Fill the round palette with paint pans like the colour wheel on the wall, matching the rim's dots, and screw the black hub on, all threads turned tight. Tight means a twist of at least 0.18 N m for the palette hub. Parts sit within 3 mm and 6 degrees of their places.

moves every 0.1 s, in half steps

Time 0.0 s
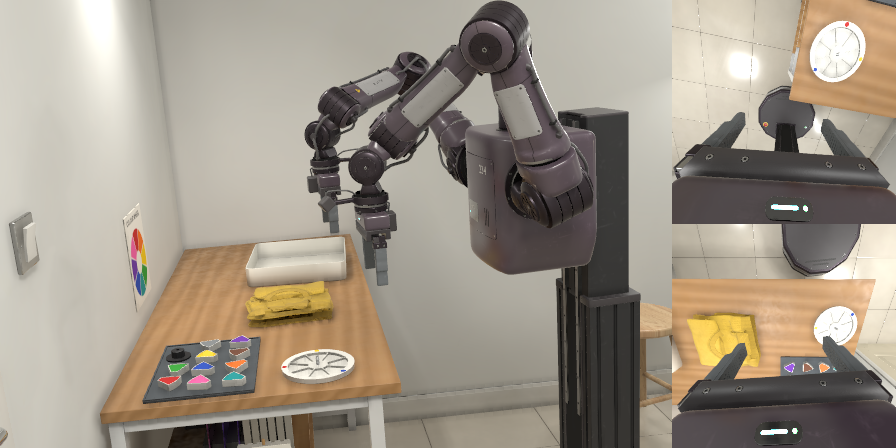C512 R490596694500600500515500401110e547514742 L512604613500600500485500599110e565495566

R501498498 L501498498
B500499502
L504500498 B499498507
R504498498 L504500498 B498496513
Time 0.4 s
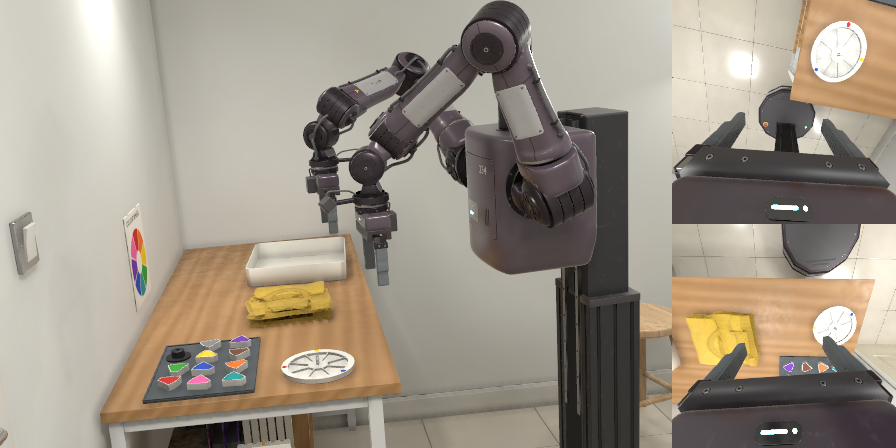C512 R489596694500600500516500401110e546514742 L512604612500600500484500599110e566495567

B497493520
B496491527
B495489533
B494487539
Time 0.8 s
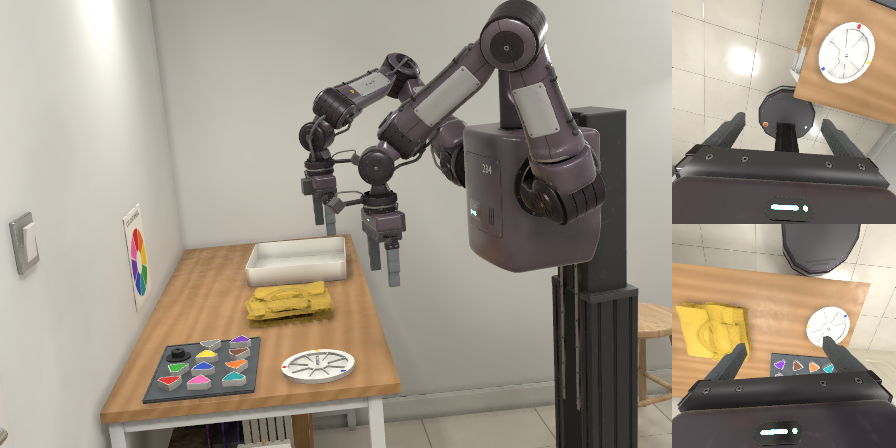C512 R486596687500600500525500403110e540514741 L516604609500600500475500597110e573495568

B493485544
B493483550
B492482555
B492480560
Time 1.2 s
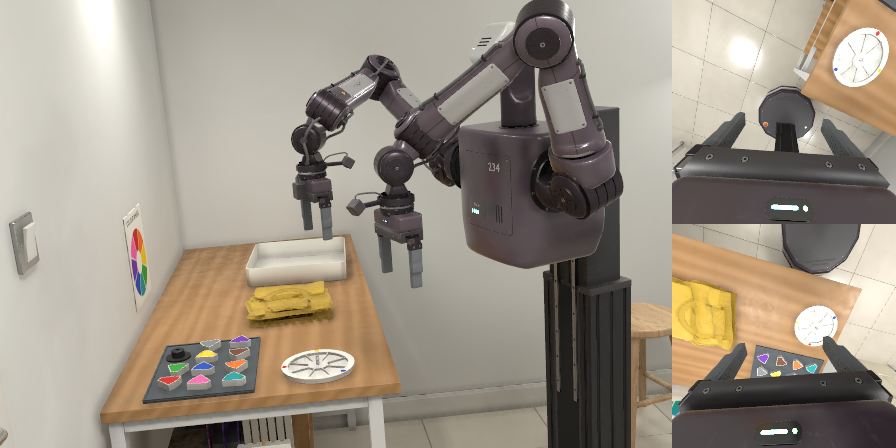C512 R483596678500600500538500408110e527514738 L523604604500600500462500592110e586495572

B491478564
B491477568
B490476572
B490475575
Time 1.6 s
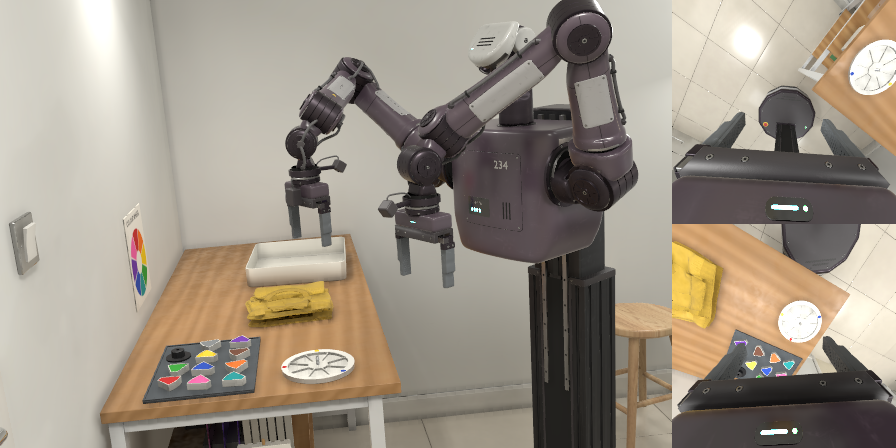C512 R479596661500600500559500419110e510514731 L536604599500600500441500581110e603495581

B490474577
B489474579
B489473581
B489472581
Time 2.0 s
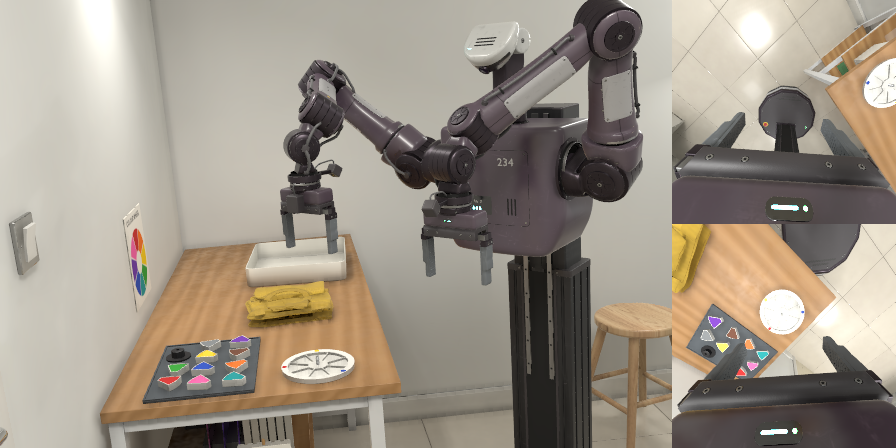C512 R480596642500600500577500436110e493514718 L551604597500600500423500563110e620495596

B489472582
B489473582
B489473581
B489473580
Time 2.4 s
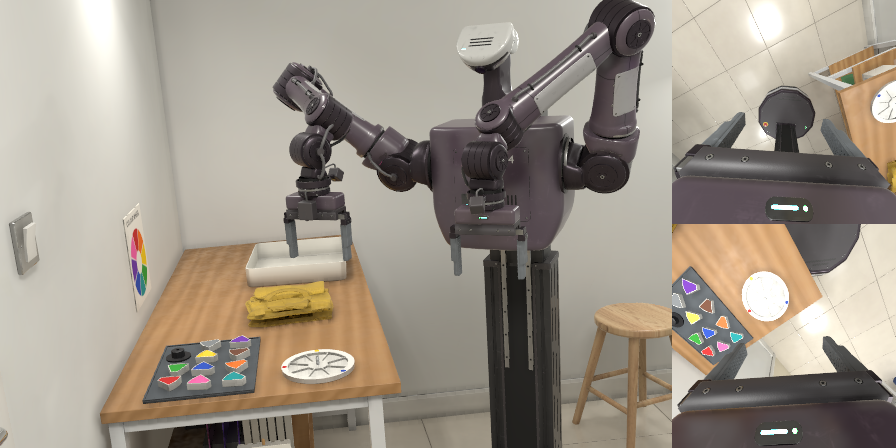C512 R485596627500600500589500455110e479514701 L564604598500600500410500545110e632495615

B490474578
B490474576
B490475573
B490477570
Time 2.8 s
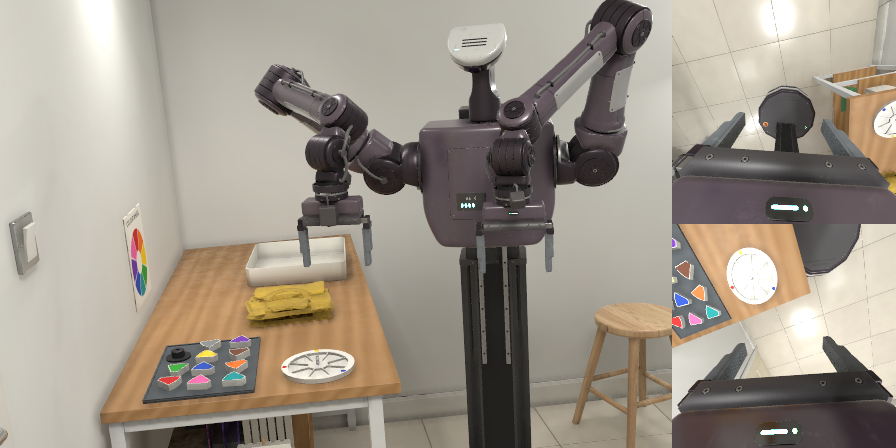C512 R495596610500600500598500480110e470514682 L579604603500600500402500519110e639495635

B491478566
B492479562
B492481557
B493483552
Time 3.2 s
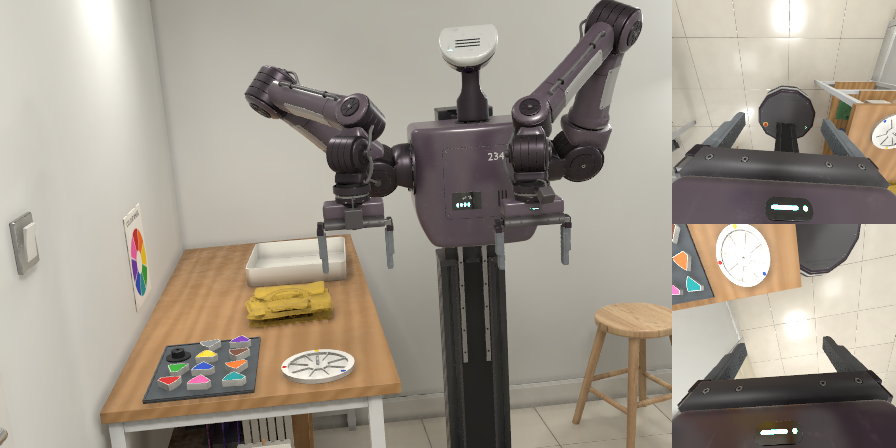C512 R504596600500600500600500499110e466514666 L588604609500600500400500501110e642495653

B493484546
B494486541
B495489535
B496491530
